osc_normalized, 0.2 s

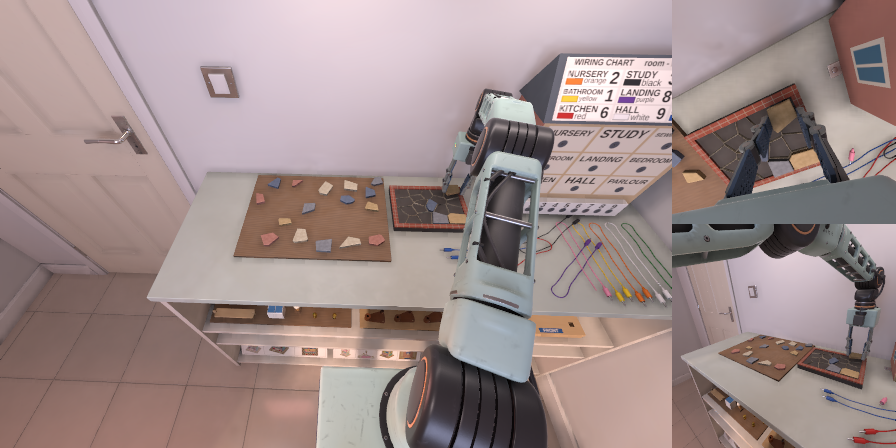R 677 -232 62, -1 1 -100, -18 -98 -1, 44. Base. Camera -5 137 706, 62 2 -78, 3 -100 0

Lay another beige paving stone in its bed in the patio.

[-0.002, -0.007, -0.033, -0.007, -0.008, 0.000, 0.44, 0.000, 0.000, 0.000]
